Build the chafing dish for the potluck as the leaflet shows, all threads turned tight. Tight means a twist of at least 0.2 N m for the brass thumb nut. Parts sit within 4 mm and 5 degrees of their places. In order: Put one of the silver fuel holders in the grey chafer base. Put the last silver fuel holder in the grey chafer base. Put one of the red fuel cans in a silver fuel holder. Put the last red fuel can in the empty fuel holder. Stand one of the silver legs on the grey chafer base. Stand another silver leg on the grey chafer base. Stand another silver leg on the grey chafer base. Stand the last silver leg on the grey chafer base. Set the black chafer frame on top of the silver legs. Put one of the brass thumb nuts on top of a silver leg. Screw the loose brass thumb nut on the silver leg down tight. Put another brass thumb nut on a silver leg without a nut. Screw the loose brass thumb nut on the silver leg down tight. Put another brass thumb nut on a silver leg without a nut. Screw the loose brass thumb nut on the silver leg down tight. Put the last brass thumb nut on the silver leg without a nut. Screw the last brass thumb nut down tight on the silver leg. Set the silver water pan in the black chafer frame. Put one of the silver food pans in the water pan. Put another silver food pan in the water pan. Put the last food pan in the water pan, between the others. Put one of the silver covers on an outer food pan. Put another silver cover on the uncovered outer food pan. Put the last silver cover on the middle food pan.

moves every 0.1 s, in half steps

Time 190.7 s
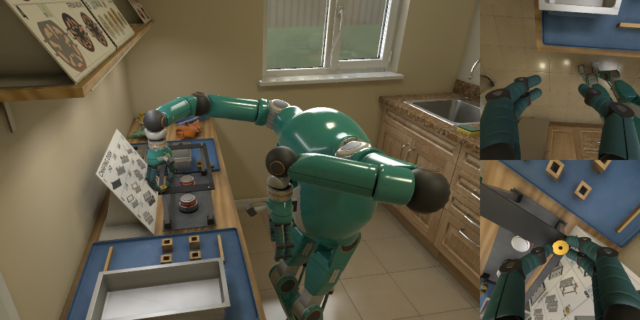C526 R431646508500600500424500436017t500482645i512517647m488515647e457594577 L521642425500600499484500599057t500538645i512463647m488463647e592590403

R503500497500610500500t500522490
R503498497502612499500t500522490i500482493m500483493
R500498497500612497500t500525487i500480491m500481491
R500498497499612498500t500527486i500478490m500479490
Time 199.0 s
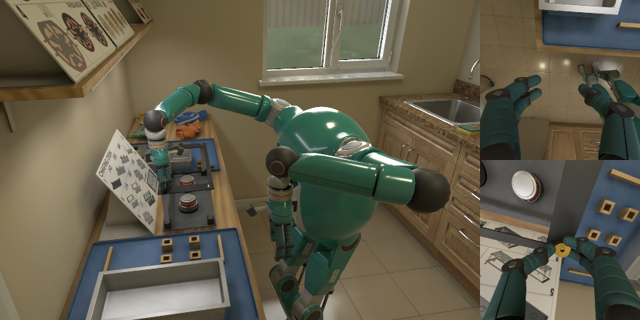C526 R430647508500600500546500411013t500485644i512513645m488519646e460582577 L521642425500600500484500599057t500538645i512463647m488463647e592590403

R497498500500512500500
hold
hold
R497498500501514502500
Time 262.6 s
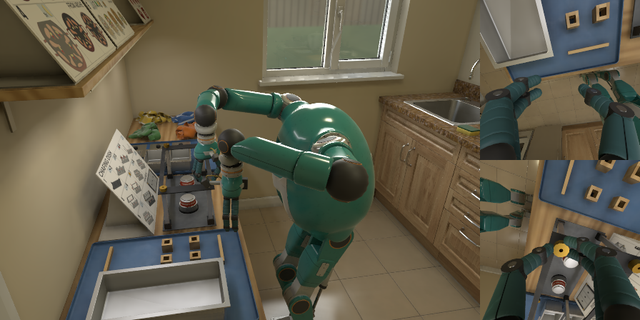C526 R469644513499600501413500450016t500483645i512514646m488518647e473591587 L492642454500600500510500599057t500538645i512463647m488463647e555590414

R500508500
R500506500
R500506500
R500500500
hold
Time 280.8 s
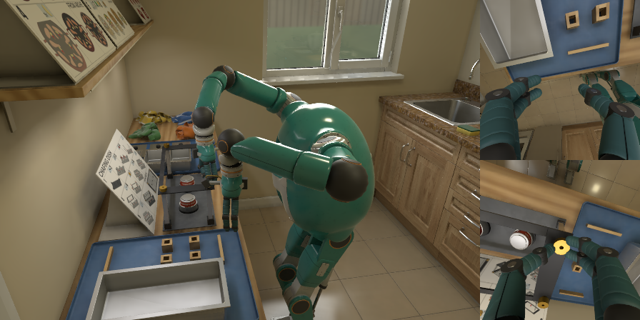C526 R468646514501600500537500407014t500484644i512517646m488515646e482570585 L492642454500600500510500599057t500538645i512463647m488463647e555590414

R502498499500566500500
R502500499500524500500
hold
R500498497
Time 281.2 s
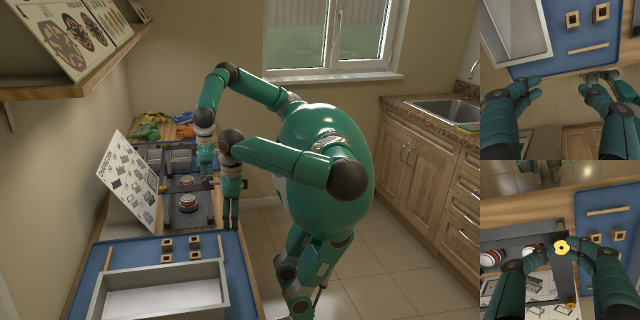C526 R468646514500600500508500400014t500484644i512516646m488515646e484567585 L492642454500600500510500599057t500538645i512463647m488463647e555590414

hold
Rt500520491i500483493m500484493
R502498496500498500500t500507497i500494498m500495498
R503498495t500499500i500501500m500501500
R505500496500496500500t500498500i500502500m500502500
R503500497500488500500t500498499i500504500m500503500
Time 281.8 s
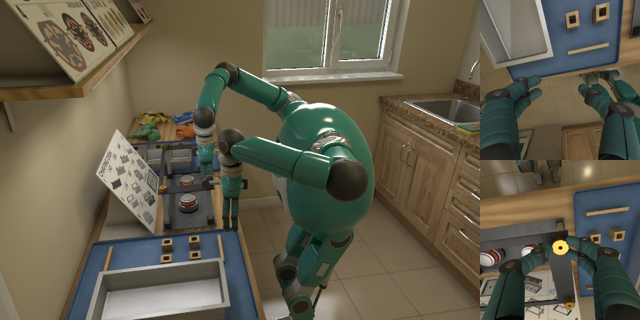C526 R469646514500600500508500400019t500481645i512517646m488516646e484567584 L492642454500600500510500599057t500538645i512463647m488463647e555590414

R502500499500450500500t500498499i500505500m500504500
R500500500500410500500
R497500500500392500500i500502500
R497500500500388500500
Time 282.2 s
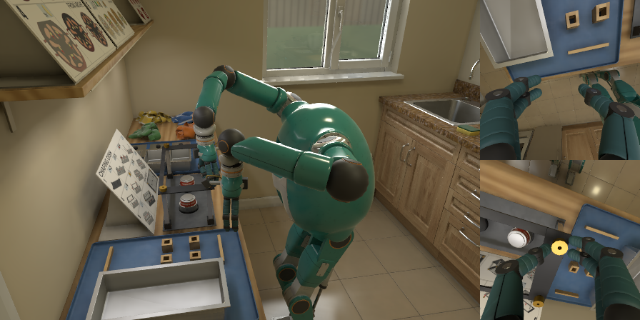C526 R469646514501600500560499420025t500478644i512522646m488520646e481571586 L492642454500600500510500599057t500538645i512463647m488463647e555590414

R499502498500386503500
R499500498500386503500
R500500500500386500500t500500501m500502500
R500502500500386500500t500499501i500501500
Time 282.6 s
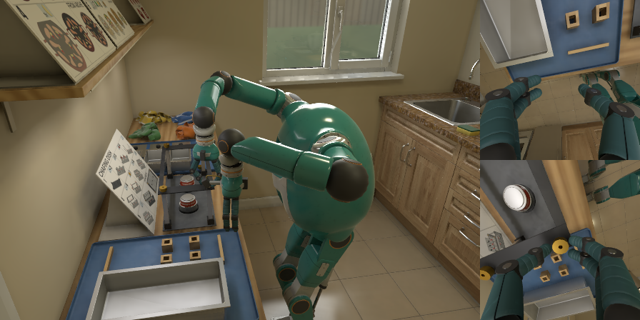C526 R469646513500600500600500493025t500478644i512522646m488520646e478577587 L492642454500600500510500599057t500538645i512463647m488463647e555590414

R500502500500384500500t500498501m500503500
R502500499501384502500
R500500497498386501500
R502500499498386501500e496514501
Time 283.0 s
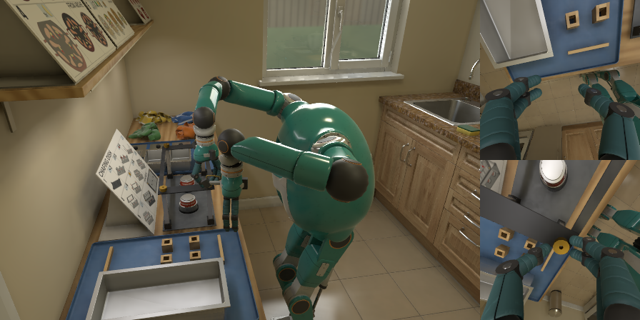C526 R469646513500600500570500571029t500477645i512522646m488523646e476582587 L492642454500600500510500599057t500538645i512463647m488463647e555590414

R500500500500386500500
R502500499500386500500
R502502499500386500500
R501500502498386501500
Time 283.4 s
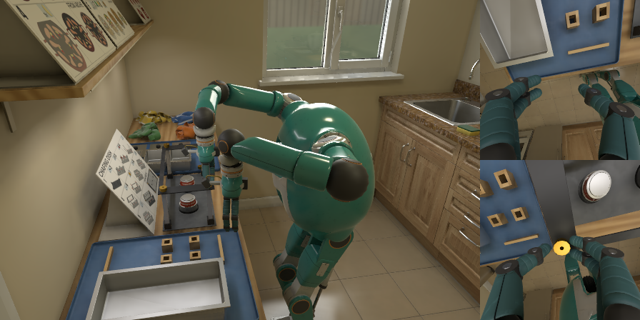C526 R469646513500600500492500600029t500477645i512523646m488523646e475586587 L492642454500600500510500599057t500538645i512463647m488463647e555590414

R501500502498384501500
R501500502498384501500
R501500502500386500500
R501500502501386502500
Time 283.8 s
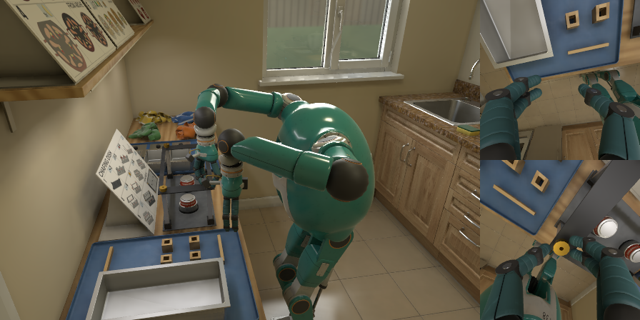C526 R469646513500600500419500559029t500477645i512523646m488523646e474590588 L492642454500600500510500599057t500538645i512463647m488463647e555590414

R500500500498386501500
R501500502498386501500e497506503
R500500503500386500500
R498500501500386500500
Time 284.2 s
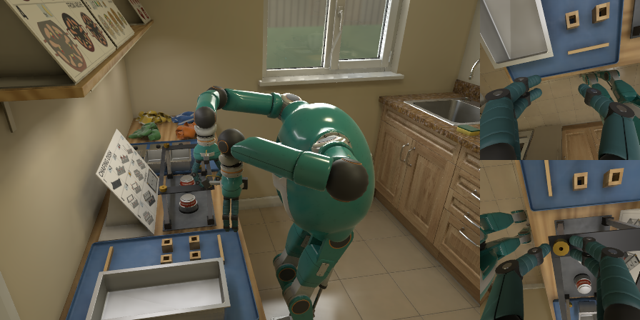C526 R469646514500600500403500477029t500477645i512523646m488523646e473592588 L492642454500600500510500599057t500538645i512463647m488463647e555590414

R500500500500384500500
R500500500500386503500
R498500501498386501500
R498500501500392500500
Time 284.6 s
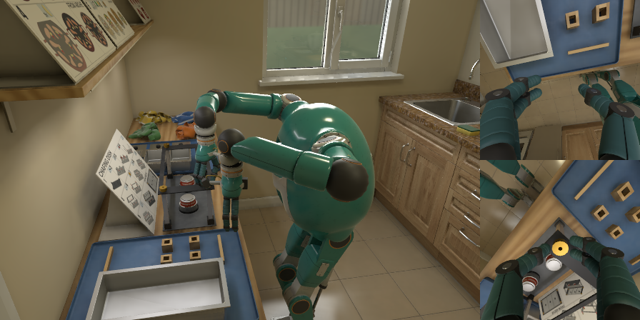C526 R469646514500600499454499411029t500477645i512523646m488523646e472595588 L492642454500600500510500599057t500538645i512463647m488463647e555590414

R500500500500432500500
R500500500
hold
hold
R498500501t500504500i500496500m500496500
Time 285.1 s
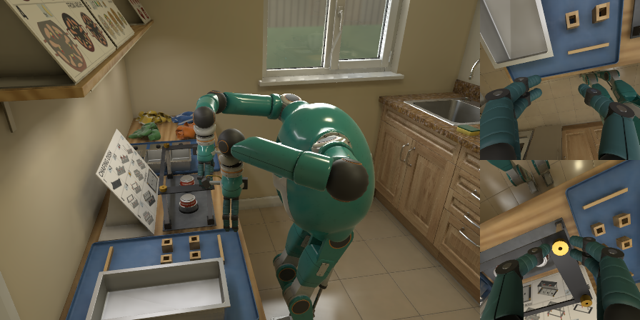C526 R469646514500600499482499402029t500477645i512523646m488523646e472596588 L492642454500600500510500599057t500538645i512463647m488463647e555590414

hold
R500500503500502500500
Rt500504500i500496500m500496500
R500500500500502500500t500504500i500496500m500496500
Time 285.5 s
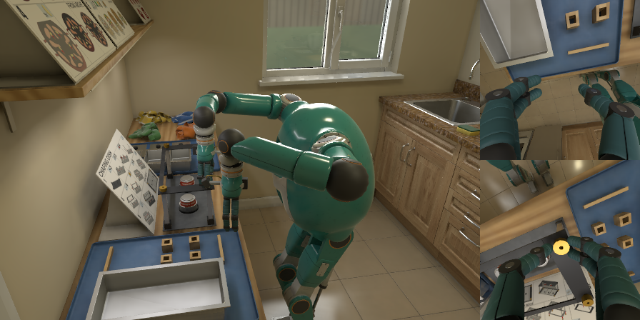C526 R469646514500600499481499402021t500481645i512519646m488519646e472596589 L492642454500600500510500599057t500538645i512463647m488463647e555590414

R500500500500510500500i500501500
R502500499500546500500t500499500m500496500
R503500500502586499500t500505498i500496499m500497499
R503500500502608499500t500516493i500487496m500489496
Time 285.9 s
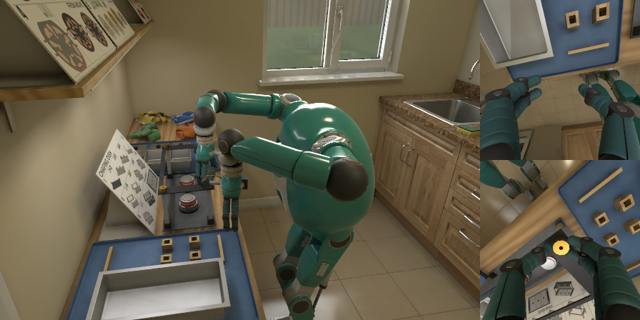C526 R469646514500600500450500414020t500481645i512519646m488517647e472595589 L492642454500600500510500599057t500538645i512463647m488463647e555590414

R503500497500614500500t500524489i500481493m500483493
R503500497500614500500t500525488i500480492m500481492
R503498497500614500500t500526486i500479491m500480491e504480499
R502498496500616500500t500527485i500477490m500479490
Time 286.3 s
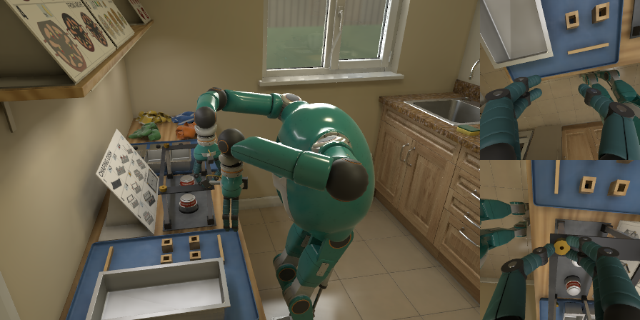C526 R470646514500600500402500481015t500484644i512517646m488516646e473592589 L492642454500600500510500599057t500538645i512463647m488463647e555590414

R502500496500614500500
R501498494499614498500t500526486
R499498496499616498500
R499498496500616500500
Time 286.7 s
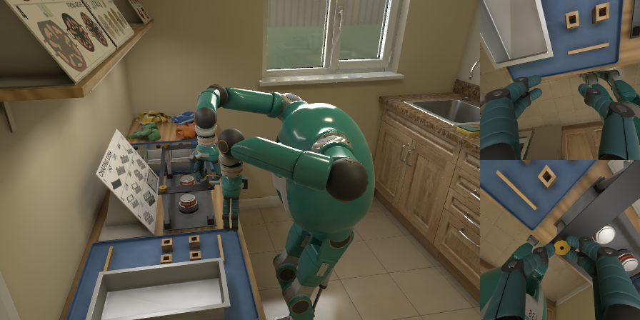C526 R470646513500600500422500563014t500485644i512517646m488515646e474589588 L492642454500600500510500599057t500538645i512463647m488463647e555590414

R499498496500614500500
R499498496500614500500
R497498497499614498500e507478496
R497498497499614498500
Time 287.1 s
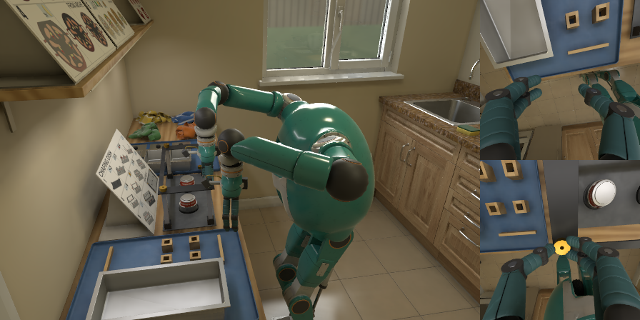C526 R469646513500600500496500600014t500485644i512517646m488515646e475586587 L492642454500600500510500599057t500538645i512463647m488463647e555590414

R499498498500616500500
R499498498500616500500
R499498498499614498500
R499498498499614498500
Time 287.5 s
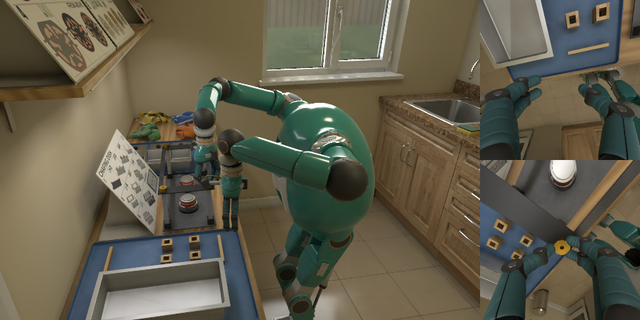C526 R469646513500600500573500568014t500485644i512517646m488515645e476582587 L492642454500600500510500599057t500538645i512463647m488463647e555590414

R499498498500614500500
R500498500500614500500
R500498500499616498500
R500498500499616498500e512472498
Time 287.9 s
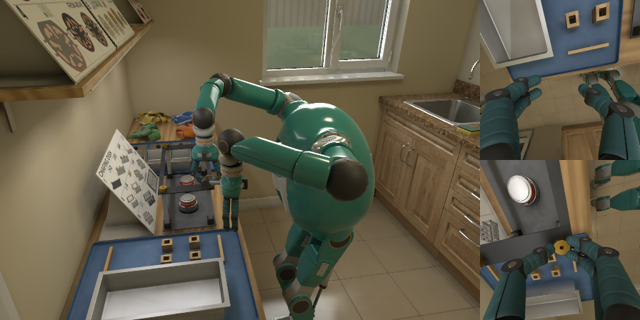C526 R468646513500600500599500489014t500485644i512517646m488515645e478578587 L492642454500600500510500599057t500538645i512463647m488463647e555590414

R501498502500614500500
R503498500500614500500
R503498500500614500500
R504498499499614498500
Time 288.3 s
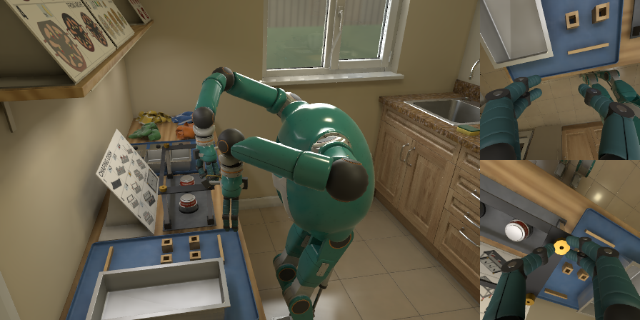C526 R468646514500600500556500417014t500484644i512517646m488515645e481572586 L492642454500600500510500599057t500538645i512463647m488463647e555590414

R503498497499608498500
R503498497500568500500
R502498496500524500500
hold
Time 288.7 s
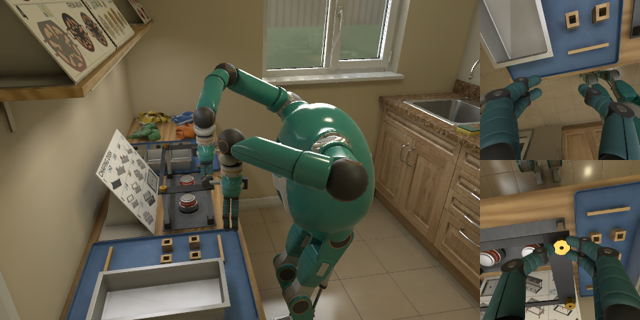C526 R468646514500600500508500400014t500484644i512517646m488515645e483568585 L492642454500600500510500599057t500538645i512463647m488463647e555590414

hold
R502498496500498500500t500514494i500488496m500490496
R503498495t500501500i500499500m500499500
R503498495500496500500t500499500i500501500m500502500
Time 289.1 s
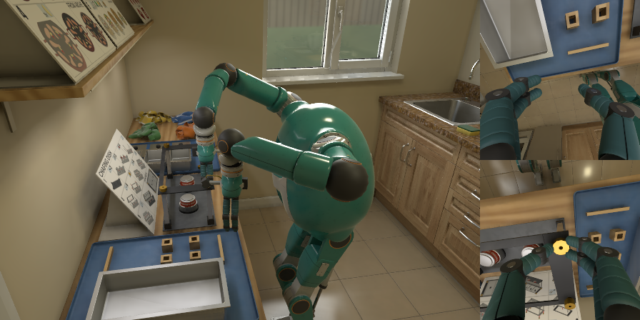C526 R469646514500600500508500400017t500482645i512517646m488515646e483568585 L492642454500600500510500599057t500538645i512463647m488463647e555590414

R503500497500488500500t500498500i500503500m500503500
R502500499500452500500t500498499i500505500m500504500
R502500499500410500500i500504500m500504500
R499502498500390500500
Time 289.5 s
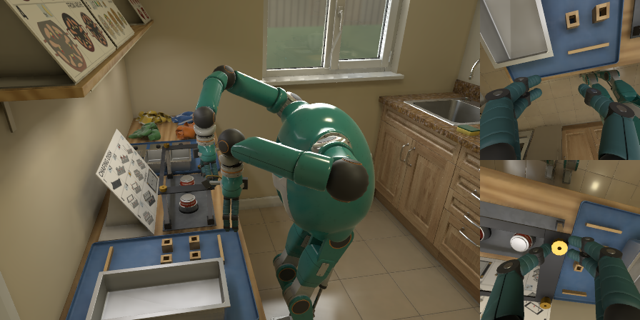C526 R469646514501600500551500414025t500478645i512521646m488519646e481571586 L492642454500600500510500599057t500538645i512463647m488463647e555590414

R497502500500388500500
R499500498500386500500
R499500498498386501500
R500500500500386503500
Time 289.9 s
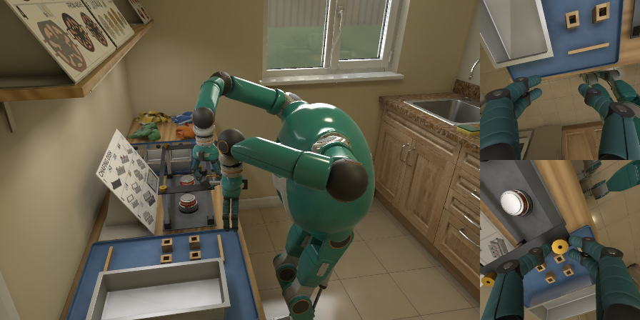C526 R468646513501600500598499482025t500479645i512522646m488520646e478577587 L492642454500600500510500599057t500538645i512463647m488463647e555590414

R500500500501386502500t500499500
R502500499500386500500i500501500m500501500e494516499
R500502497500386500500t500498501m500502501
R502500499498386501500t500498501
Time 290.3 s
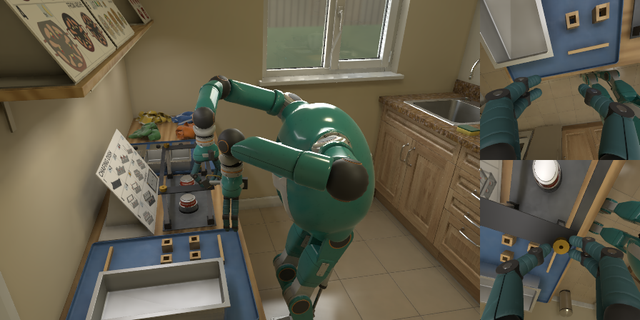C526 R469646513500600501578499563027t500477645i512522646m488521646e477581587 L492642454500600500510500599057t500538645i512463647m488463647e555590414

R502502499498386501500
R500498500498386501500m500501500
R500500500501386502500
R503500500501386502500
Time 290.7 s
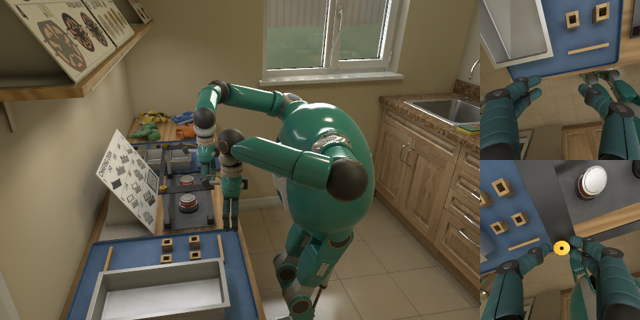C526 R469646513500600500503500600029t500476645i512522646m488522646e475585587 L492642454500600500510500599057t500538645i512463647m488463647e555590414

R503500500500386500500
R501500502500386500500
R501500502500386500500
R500500500498386501500
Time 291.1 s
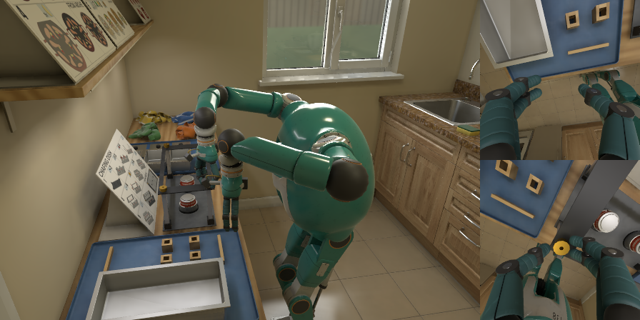C526 R469646513500600500427500568029t500476645i512522646m488523646e474589588 L492642454500600500510500599057t500538645i512463647m488463647e555590414

R501500502500386500500e497508503
R501500502500386500500
R500500500498386501500
R498500501498384501500
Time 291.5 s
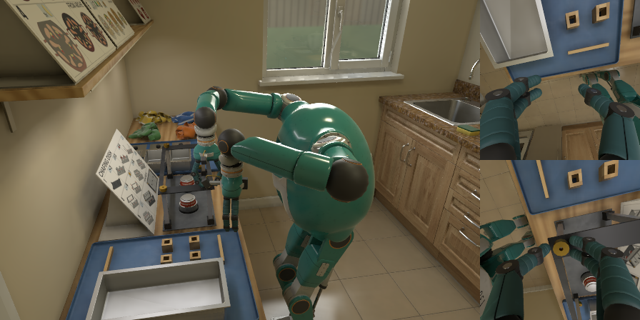C526 R469646513500600499401500489029t500476645i512522646m488523646e473592588 L492642454500600500510500599057t500538645i512463647m488463647e555590414

R500500503500392500500
R501502502500434500500
R500500500500476500500
hold
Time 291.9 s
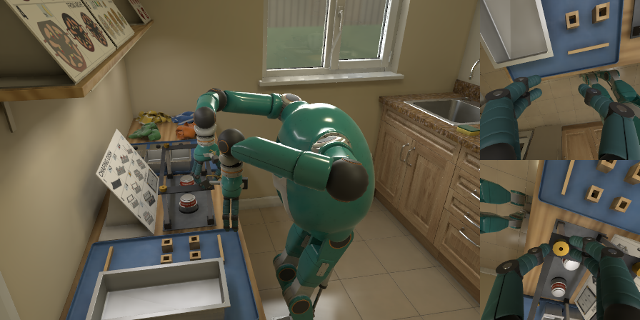C526 R469646514500600499413500450029t500476645i512522646m488523646e472594588 L492642454500600500510500599057t500538645i512463647m488463647e555590414

hold
R500500500500502500500t500504500i500497500m500496500
R498500501t500505500i500496500m500495500
R498500501500502500500t500505500
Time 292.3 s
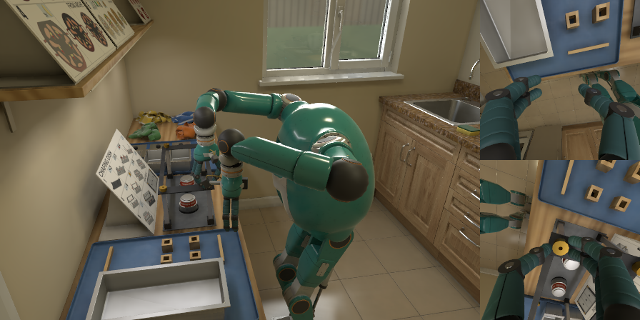C526 R469646514500600499413500451023t500480646i512520646m488519646e472594589 L492642454500600500510500599057t500538645i512463647m488463647e555590414

R498500501t500505500i500496500m500495500
R498500501500502500500t500500499i500496500m500495500
R500500500500510500500i500496500m500495500
R500500500500548500500t500507498i500497499m500497499
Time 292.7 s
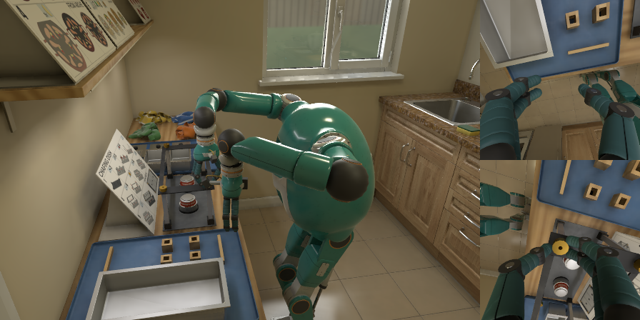C526 R469646514500600499409500458020t500479645i512517647m488516647e472594589 L492642454500600500510500599057t500538645i512463647m488463647e555590414

R502500499502588499500t500519493i500489496m500489495
R503500497502606499500t500529487i500482492m500481491
R502500496500612500500t500530484i500479490m500478489
R499500496500614500500i500478490m500477489e506480498
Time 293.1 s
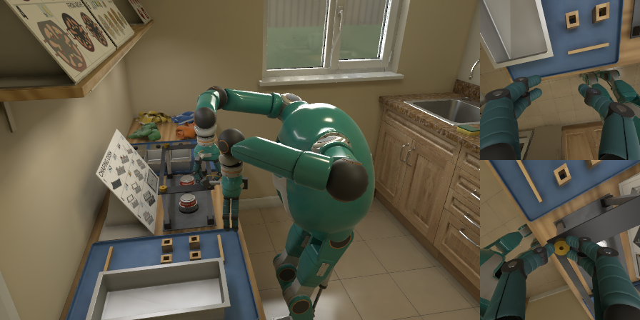C526 R469646513500600500407500535015t500484645i512516646m488516646e473592588 L492642454500600500510500599057t500538645i512463647m488463647e555590414

R499500496500614500500t500528485
R499498496500614500500
R499498496500614500500
R497498497500612500500
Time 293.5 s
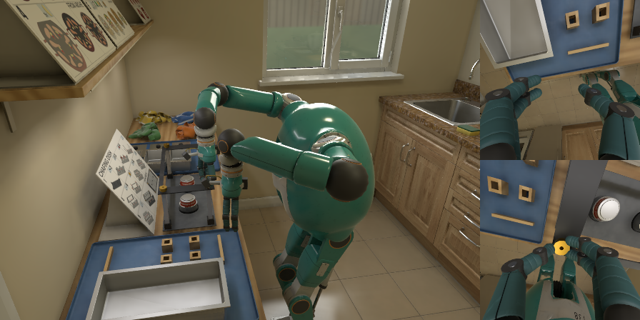C526 R469646513499600501465499594015t500484645i512516646m488516646e474588587 L492642454500600500510500599057t500538645i512463647m488463647e555590414

R497500497500610500500
R497498497499602498500
R497498497499592498500
R497498497500584500500
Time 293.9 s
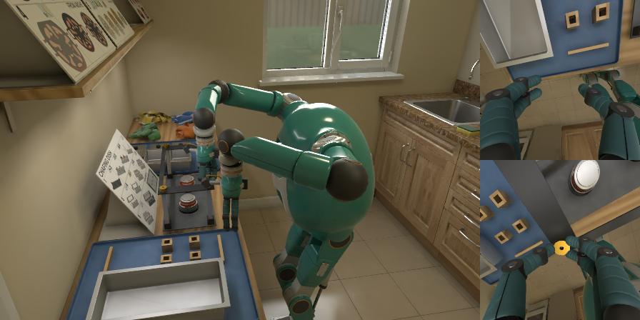C526 R469646513500600500537500593015t500484645i512516646m488516646e475585587 L492642454500600500510500599057t500538645i512463647m488463647e555590414

R497498497500574500500
R497498497500566500500
R497498497500560500500
R497500497500554500500e506484498
